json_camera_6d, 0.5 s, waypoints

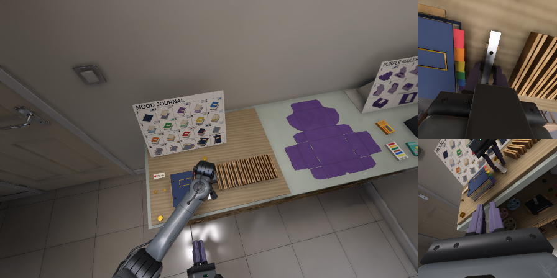R -45 428 699, -21 -71 67, 87 18 45, 13. L -14 219 851, -1 47 89, 98 -19 10, 30. Base. Head 0 62. Camera 1688, 0 -47 -88
{"right": {"position": [-0.045, 0.428, 0.699], "rotation": [0.441, -0.682, -0.584, 0.874, 0.177, 0.453], "gripper": 0.013}, "left": {"position": [-0.014, 0.219, 0.851], "rotation": [-0.214, -0.865, 0.453, 0.977, -0.186, 0.105], "gripper": 0.030}, "base": [0.000, 0.000, 0.000], "head": [-0.002, 1.084]}

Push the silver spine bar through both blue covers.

{"right": {"position": [-0.045, 0.428, 0.699], "rotation": [0.441, -0.682, -0.584, 0.874, 0.177, 0.453], "gripper": 0.013}, "left": {"position": [-0.014, 0.219, 0.851], "rotation": [-0.214, -0.865, 0.453, 0.977, -0.187, 0.105], "gripper": 0.000}, "base": [0.000, 0.000, 0.000], "head": [-0.001, 1.084]}
